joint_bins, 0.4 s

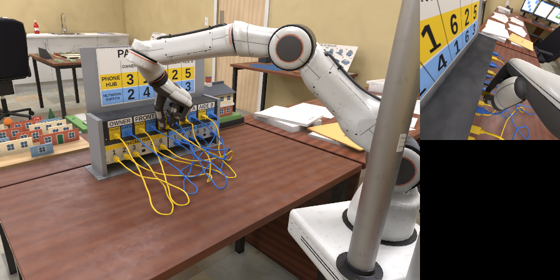R joints -52 41 61 -69 104 103, 603 450 154, 27 16 -95, 31 -95 -7, 0, tips 20 50 176, 23 79 178, 10 64 89, -15 61 80, -31 59 73. Torso joints 369. Base. Camera -485 611 508, 90 -26 -36, -27 -96 2

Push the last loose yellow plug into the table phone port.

122 141 114 101 151 120 0 128 128 128 128 128 128 128 128 128 128 128 128 128 128 128 128 128 128 128
